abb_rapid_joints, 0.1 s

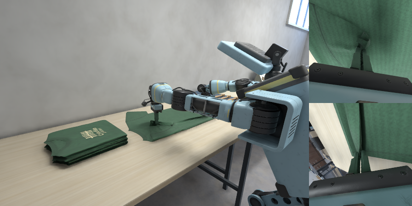R joints 123 17 -115 34 -59 113 -75, 578 -280 30, -60 0 -80, 80 -1 -60, 5. L joints 123 14 -97 34 98 -91 -94, 686 222 35, -9 0 -100, 91 -41 -9, 3. Torso joints 330. Base. Camera -131 917 484, 74 -61 -29, -63 -77 2
T_ROB_R: MoveAbsJ [123.0,17.3,-115.0,33.6,-59.5,113.2,-74.9], vmax, fine, tool0;
T_ROB_R: g_MoveTo 5.0;
T_ROB_L: MoveAbsJ [122.6,13.7,-97.2,34.5,98.0,-91.2,-93.5], vmax, fine, tool0;
T_ROB_L: g_MoveTo 3.2;
Set_torso [329.6];
Set_base [0.0,0.0,0.0];

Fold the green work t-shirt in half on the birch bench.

T_ROB_R: MoveAbsJ [121.6,15.6,-115.3,29.7,-59.7,114.4,-76.9], vmax, fine, tool0;
T_ROB_R: g_MoveTo 6.5;
T_ROB_L: MoveAbsJ [122.1,12.9,-100.4,33.1,100.4,-89.5,-95.9], vmax, fine, tool0;
T_ROB_L: g_MoveTo 0.0;
Set_torso [332.5];
Set_base [0.1,0.0,0.0];
